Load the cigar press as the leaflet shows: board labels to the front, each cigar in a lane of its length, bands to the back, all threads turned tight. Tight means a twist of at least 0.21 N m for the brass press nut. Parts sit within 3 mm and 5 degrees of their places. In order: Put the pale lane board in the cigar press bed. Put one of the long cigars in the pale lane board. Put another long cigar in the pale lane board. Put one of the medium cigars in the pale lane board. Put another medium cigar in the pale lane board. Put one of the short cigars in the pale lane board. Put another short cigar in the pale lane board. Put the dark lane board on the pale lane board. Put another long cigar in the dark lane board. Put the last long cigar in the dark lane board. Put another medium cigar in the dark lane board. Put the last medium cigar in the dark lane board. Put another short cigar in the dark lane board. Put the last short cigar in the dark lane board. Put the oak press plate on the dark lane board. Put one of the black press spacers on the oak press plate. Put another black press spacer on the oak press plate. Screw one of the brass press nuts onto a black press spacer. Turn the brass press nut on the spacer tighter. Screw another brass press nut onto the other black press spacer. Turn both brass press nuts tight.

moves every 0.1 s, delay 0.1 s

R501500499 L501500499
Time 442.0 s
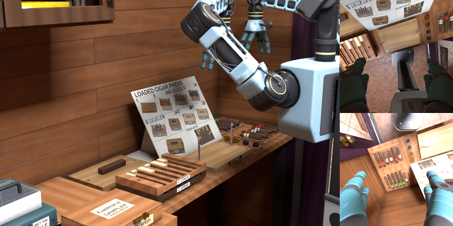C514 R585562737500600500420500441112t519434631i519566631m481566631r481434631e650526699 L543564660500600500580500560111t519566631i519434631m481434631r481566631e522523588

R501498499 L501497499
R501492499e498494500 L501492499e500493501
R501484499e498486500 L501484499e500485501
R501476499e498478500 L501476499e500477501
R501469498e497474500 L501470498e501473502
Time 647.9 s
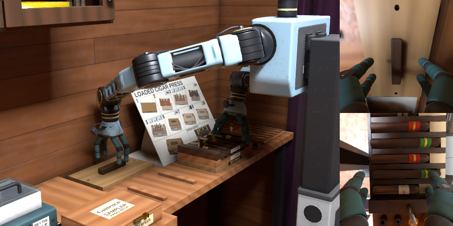C514 R557637683481595475420500560112t519433630i519568630m481568630r481432630e624555739 L446641636500600500420500559085t519551631i519449631m481450631r481551631e486556577

R501498499
R501491499
R501484499
R501478500
R501478500
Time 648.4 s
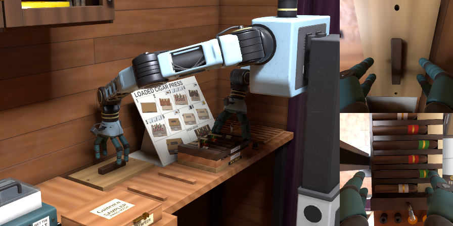C514 R557633683481595475420500560112t519433630i519568630m481568630r481432630e625553739 L446641636500600500420500559085t519551631i519449631m481450631r481551631e486556577

R501483499
R501491499
hold
hold
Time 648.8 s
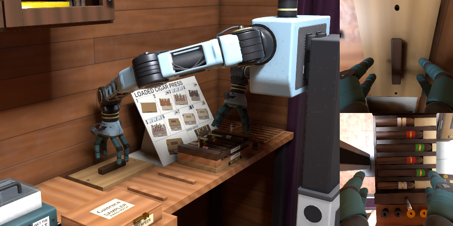C514 R557628683481595475420500560112t519433630i519568630m481568630r481432630e626552739 L446641636500600500420500559085t519551631i519449631m481450631r481551631e486556577

hold
L502510499t500489500i500512500m500511500r500488500
L502520499
L502525499t500490500i500512500m500511500r500489500
L501522500501501501500t500489500i500512500m500511500r500489500
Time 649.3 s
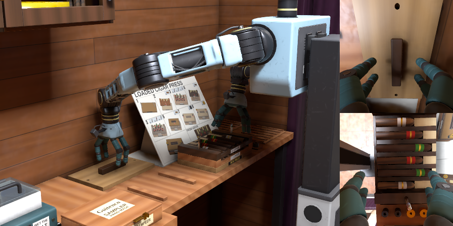C514 R557628683481595475420500560112t519433630i519568630m481568630r481432630e626552739 L447645635500600499420501559066t519541632i519458631m481458631r481542631e486558579

L501514500t500489500i500512500m500511500r500488500
Lt500488500i500512500m500512500r500488500
Lt500497499i500505499m500505499r500495499
Lt500485496i500521494m500522494r500479494
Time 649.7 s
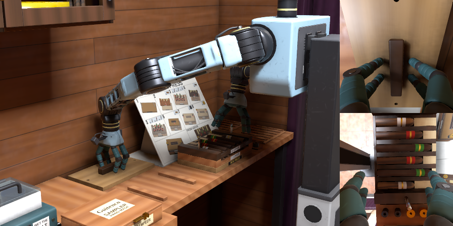C514 R557628683481595475420500560112t519433630i519568630m481568630r481432630e626552739 L447650636500600500420500560041t519528632i519471631m481469632r481529631e487560580

Lt500474490i500537484m500538484r500463484
Lt500469486i500543476m500544476r500457476
R500496500504500498500t500512501i500488501m500488501r500511501 Li500536478m500535479r500463478
R499490502510500493500e475493502 Lt500477489
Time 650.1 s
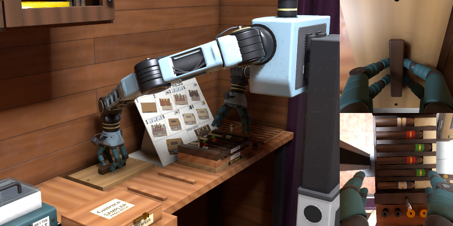C514 R557628683481595475420500560112t519433630i519567630m481568630r481432630e626552739 L447650636500600500420500560017t519517628i519484628m481484628r481517628e487560580

R500484502515499488500t500512501i500487501m500487501r500514501
R502482502519499485500t500511500i500488500m500488500r500512500
R505484507517495487500t500511500i500489500m500488500r500512500
R509488517513488491500t500510500i500489500m500489500r500512500 L501499499500500500500
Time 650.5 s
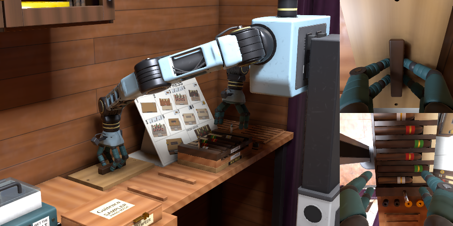C514 R557624684493599491420500560085t519450632i519551631m481552631r481448631e614549739 L447650636500600500420500560017t519517628i519484628m481484628r481517629e487560580

R512493527508481495500t500511500i500489500m500489500r500512500
R514497534504477498500t500511500i500489500m500489500r500512500
R515498535502475499500t500511500i500489500m500489500r500512500
R516499535501475500500t500511500i500489500m500488500r500512500
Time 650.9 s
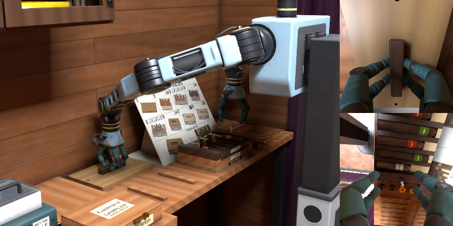C514 R560622693500600500409500542059t519464632i519539631m481539631r481462631e619546740 L447650636500600500420500560017t519517628i519484628m481484628r481517629e487560580

R517499533501475500500t500511500i500488500m500488500r500512500
R519500532500475500500t500506500i500489500m500490500r500505500
R519501529500475499500t500504500i500494500m500494500r500506500 L501495499
R519503524500475499500t500505499i500495499m500495499r500505499 L501489499
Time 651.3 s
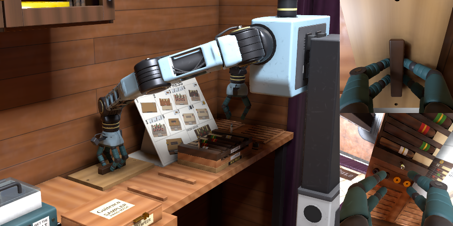C514 R566622705500600500401500514035t519474632i519526632m481526631r481473631e632544740 L447650636500600500420500560017t519517628i519484628m481484628r481517629e487560580

R517506518501475500500t500510497i500488496m500488496r500514496 L504478497
R516508513501474500500t500500499i500499500m500499500r500501500 L510468493
R515509509501474500500 L520459486
R515509508501475500500t500495501 L532456477
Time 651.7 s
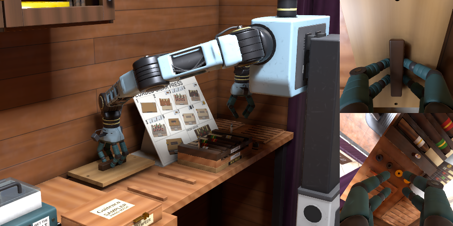C514 R571624711500600500401500485024t519480630i519520630m481520630r481480630e639544738 L448644635500600500420499560017t519517628i519484628m481484628r481517629e486555573

R519509504500475500500 L542458470
R525510500500475500500i500501500 L550463465
R530510496500475500500 L555468464
R533510494500475500500 L558472463
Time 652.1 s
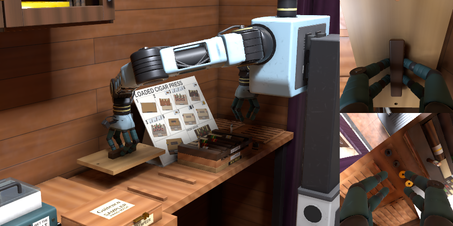C514 R577627713500600500410500457031t519476631i519523631m481523631r481477631e646544736 L461631625499600501420498560017t519517628i519484628m481484628r481517629e488548555

R534510493500475500500 L560475464
R535510492500475500500 L561476466499500498500
R534510493501476500500 L562479476
R532509493501477500500 L563481493e505493490
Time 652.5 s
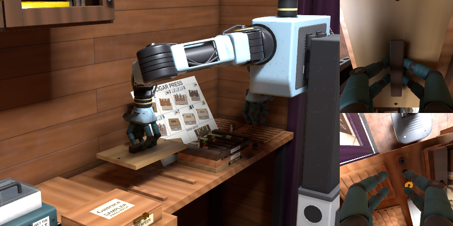C514 R588630711500600500426499433031t519476631i519523631m481523631r481477631e656544731 L481622614499600501420499560017t519517628i519484628m481484628r481517629e494545540

R526507494500482499500 L562486514e492497515
R516504497500489499500 L558491533e481502536
L552495546
L548497553
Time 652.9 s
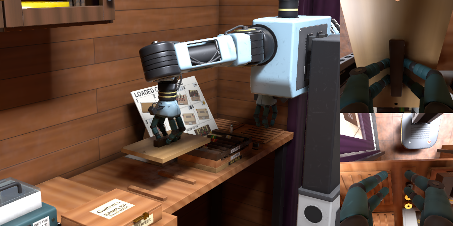C514 R596633709500600500440500420031t519476631i519523631m481523631r481477631e661543728 L500618619499600500420499560017t519517628i519484628m481484628r481517629e490545548

L547498556
L547498556
L547498556
L547498556e502509576
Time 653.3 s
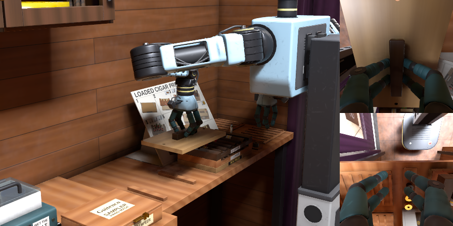C514 R596633709500600500440500420031t519476631i519523631m481523631r481477631e661543728 L515618638500600499420500560017t519517628i519484628m481484628r481517629e484549573

L546498556e509507575
R500500499 L545499557
L543500555t500478490m500535477r500464476
L541502551
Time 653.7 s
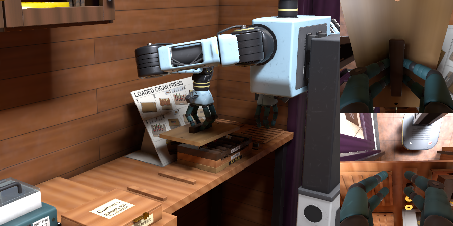C514 R596633709500600500440500420031t519476631i519523631m481523631r481477631e661543728 L529618657500600499420501560017t519517628i519484628m481484628r481517629e488552597

L536503543
L528504533
L519503522
L510501511
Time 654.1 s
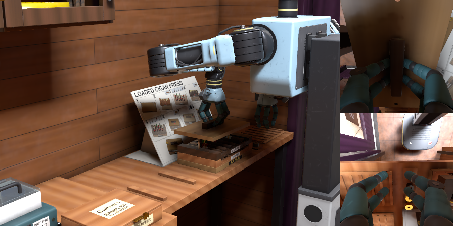C514 R596633710500600500440500420031t519476631i519523631m481523631r481477631e661543728 L540620671500600499420501560017t519517628i519484628m481484628r481517629e495555612

L504499504501500500500
hold
hold
hold
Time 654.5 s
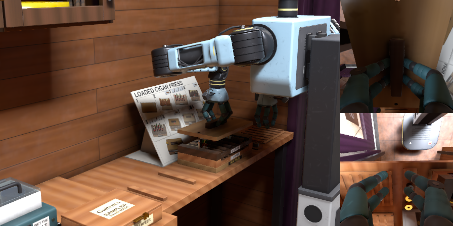C514 R596633709500600500440500420031t519476631i519523631m481523631r481477631e661543728 L542620673500600499420500560017t519517628i519484628m481484628r481517629e496555613

L501499498501500500500
L500500497
L500502497
L500504497
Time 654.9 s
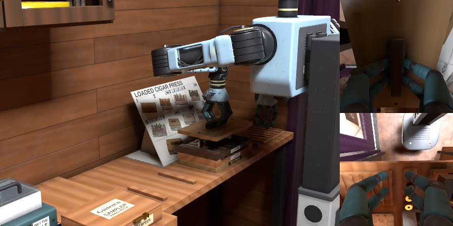C514 R596633709500600500440500420031t519476631i519523631m481523631r481477631e661543728 L542621673500600500420500560017t519517628i519484628m481484628r481517629e496555612

L500506498
L500508498
L500508498
L501508498
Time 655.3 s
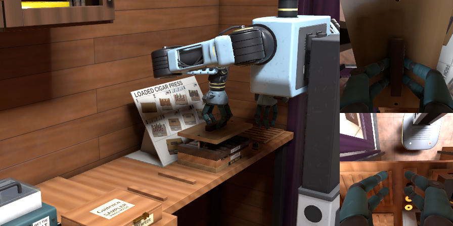C514 R596633709500600500440500420031t519476631i519523631m481523631r481477631e661543728 L542624673500600500420500560017t519517628i519484628m481484628r481517629e496556612

L501507498
L501505498
hold
L500500499
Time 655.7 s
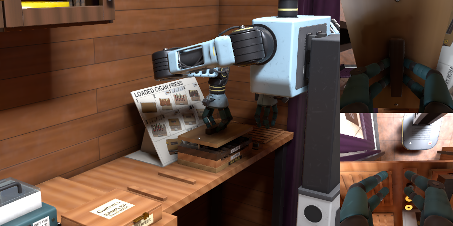C514 R596633709500600500440500420031t519476631i519523631m481523631r481477631e661543728 L542626673500600500420500560017t519517628i519484628m481484628r481517629e497557612

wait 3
L500498498
L500497497500499500500
hold
L500499497
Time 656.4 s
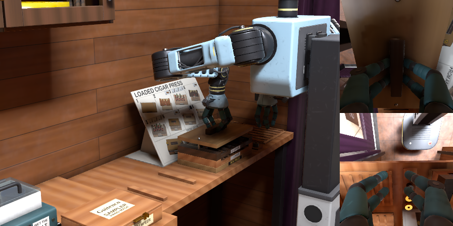C514 R596633710500600500440500420031t519476631i519523631m481523631r481477631e661543728 L542626673501600501419500559017t519517628i519484628m481484628r481517629e496557612

L500500498
L500502498
hold
hold
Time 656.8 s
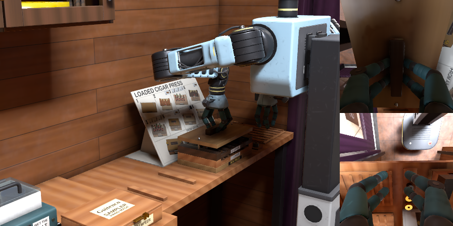C514 R596633710500600500440500420031t519476631i519523631m481523631r481477631e661543728 L542627673501600500419500559017t519517628i519484628m481484628r481517629e496558612

hold
hold
L500505498t500478490i500536476
L500512498
L500515498
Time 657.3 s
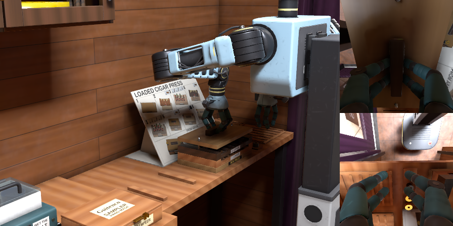C514 R596633709500600500440500420031t519476631i519523631m481523631r481477631e661543728 L542629673500600500419500559017t519517628i519484628m481484628r481517629e497559612

L500513498
hold
L500503498500500501500
hold
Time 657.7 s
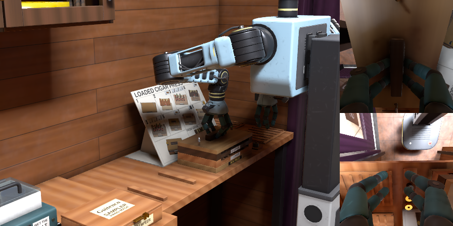C514 R596633710500600500440500420031t519476631i519523631m481523631r481477631e661543728 L542632673500600500419500559017t519517628i519484628m481484628r481517629e497560612

hold
hold
R490505496 L500501498t500489496i500520491m500520491r500479491
R480512493 L500500498t501500500i500501500m500501500r500501500
R475521485e455511525 Lt500502500i500498500m500498500r500502500
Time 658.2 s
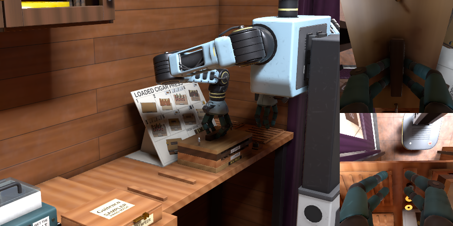C514 R595634709500600500440500420031t519476631i519523631m481523631r481477631e657544730 L542632673500600500419500559018t519518629i519484628m481483628r481518629e498560612

R478527478500499500500 L499498498t500503500i500496500m500496500r500503500
R489528475 L499494498t500508501i500490501m500490501r500508501
R499525477e477515507 L500487498t500510502i500488502m500488502r500510502
R504516484 L500476497
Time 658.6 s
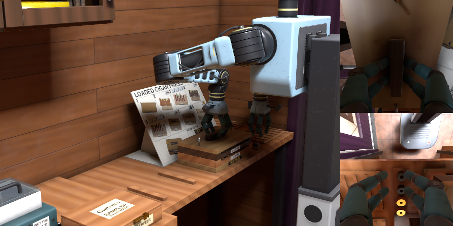C514 R588643703501600500441501419031t519476631i519523631m481523631r481477631e643549736 L541631673500600500419500559031t519524630i519477629m481477629r481524630e497559612

L498468493r500505501
R502502496 L485470478500497500500
L471479461499494500500t500501500r500502500
L459489446499489500500
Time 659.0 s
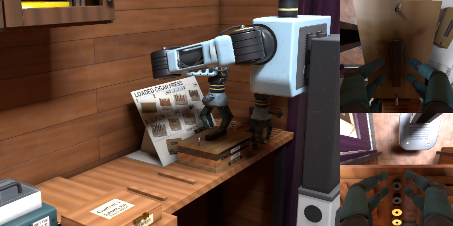C514 R589646700500600500441500419031t519476631i519523631m481523631r481477631e643550736 L539622669500600501419499558044t519530631i519470631m481470631r481530631e492555606

L454495439499485499500
L453499436499482499500e479490425
L454500436499481500500
L454500437499481500500
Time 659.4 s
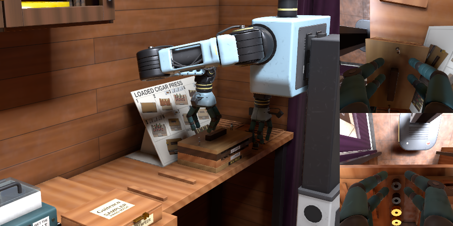C514 R589646700500600500441500419031t519476631i519523631m481523631r481477631e643550736 L524620650500600501410500544045t519531631i519470631m481469631r481531631e485552582

L454499437499480500500
L453499437499478500500
L453499437499476500500
L453499438499474500500
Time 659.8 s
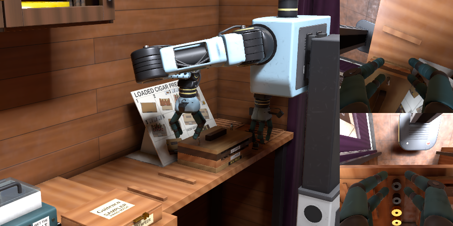C514 R589646700500600500441500419031t519476631i519523631m481523631r481477631e643550736 L509620630500600501402500522045t519531631i519470631m481469631r481531631e488548554

L455498440499473500500
L461498448499476501500
L469498457499480501500
L481499473
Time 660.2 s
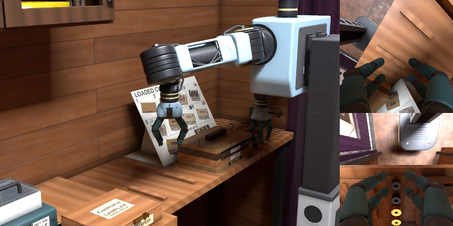C514 R589646700500600500441500419031t519476631i519523631m481523631r481477631e643550736 L495619611500600501400500493045t519531631i519470631m481469631r481531631e498545535

L490499486499494500500
hold
hold
hold
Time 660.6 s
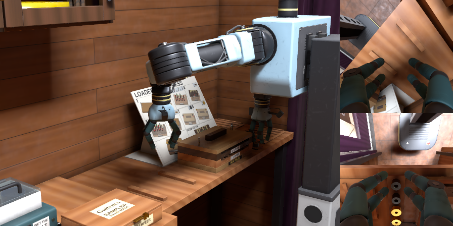C514 R589646700500600500441500419031t519476631i519523631m481523631r481477631e643550736 L491619606501600500401501486045t519531631i519470631m481469631r481531631e500544532

hold
R501506500500501501500
R501512501
R500516501
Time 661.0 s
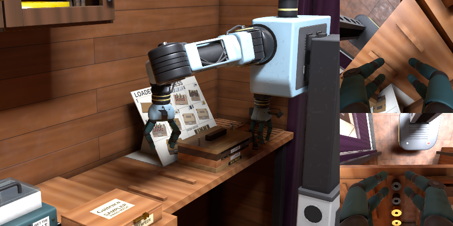C514 R589647700500600500440500420031t519476631i519523631m481523631r481477631e642551736 L492619606500600500401500486045t519531631i519470631m481469631r481531631e500544532

R500516500 L501500500
R500511500
hold
hold
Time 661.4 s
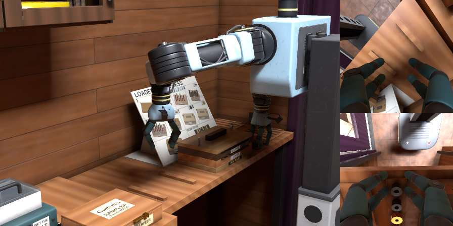C514 R589652700500600500440500420031t519476631i519523631m481523631r481477631e640553737 L491619606500600500401500486045t519531631i519470631m481469631r481531631e499544533

hold
Rt500504500i500495500m500495500r500505500
hold
Rt500504500i500495500m500495500r500505500
Rt500504500i500495500m500495500r500505500
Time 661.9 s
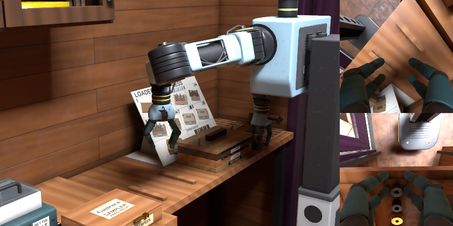C514 R589652700500600500440500420024t519480631i519520631m481519631r481480631e640553737 L492619606500600500401500486045t519531631i519470631m481469631r481531631e499544533

Rt500504500i500495500m500499500r500501500
Rt500504501i500495500
Rt500504500i500495500
Rt500505500i500495500
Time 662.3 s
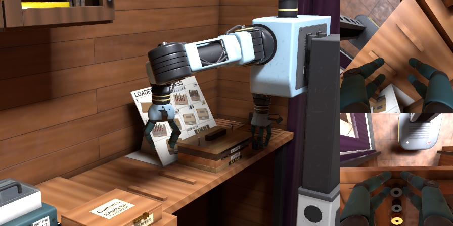C514 R589652700500600500440500420014t519484631i519514631m481519632r481481632e640553737 L492619606500600500401500486045t519531631i519470631m481469631r481531631e499544533

Rt500506500i500495500
Rt500505500i500495500
Rt500505500i500495500
Rt500505500i500495500
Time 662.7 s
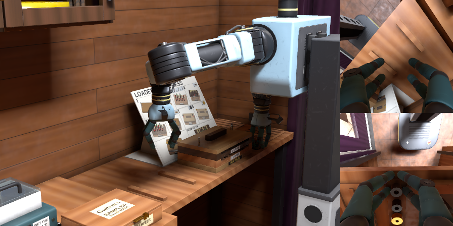C514 R589652700500600500440500420002t519491631i519508631m481519632r481481632e640553737 L492619606500600500401500486045t519531631i519470631m481469631r481531631e499544533

Rt500501499i500498499m500496499r500504499
Rt500503498i500494497m500491497r500509497
R501499499t500502498i500495497m500492498r500508498
R501493499t500502499i500497498m500494498r500506498
R500486500
